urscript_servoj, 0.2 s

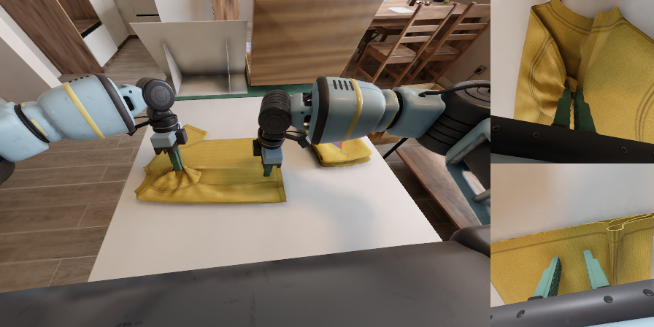R joints 119 29 -98 102 86 -82 -15, 491 -102 815, 0 0 -100, -100 2 0, 36. L joints 118 30 -96 82 104 -94 -39, 515 171 829, -34 0 -94, 94 -2 -34, 7. Torso joints 354. Base. Head -6 54. Camera 204 -7 1245, 58 -6 -81, -10 -100 0
servoj([2.0734, 0.4987, -1.7132, 1.7833, 1.5082, -1.4257, -0.2581]) # right
rq_move(172) # right
servoj([2.0637, 0.5236, -1.6832, 1.4326, 1.8229, -1.6473, -0.6843]) # left
rq_move(239) # left
set_torso([0.354])
set_base([0.000, 0.000, 0.0000])
set_head([-0.0995, 0.9479])

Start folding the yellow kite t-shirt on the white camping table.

servoj([2.0710, 0.4970, -1.7125, 1.7755, 1.5154, -1.4269, -0.2740]) # right
servoj([2.0662, 0.5195, -1.6806, 1.4232, 1.8246, -1.6528, -0.6881]) # left
rq_move(200) # left
